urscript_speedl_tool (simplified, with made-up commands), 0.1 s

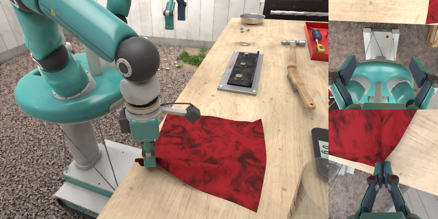R -51 380 355, 0 100 1, 5 1 -100, 3. L 27 203 754, 0 100 0, -39 0 -92, 96. Camera 1281, -3 57 82, 100 5 0

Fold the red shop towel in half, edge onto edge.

right: speedl(in_tool([0.038, -0.124, -0.137, 0.00, 0.01, 0.53]), a=5)
right: rq_move(241)
left: speedl(in_tool([0.000, 0.000, 0.000, 0.00, 0.00, 0.00]), a=5)
left: rq_move(0)
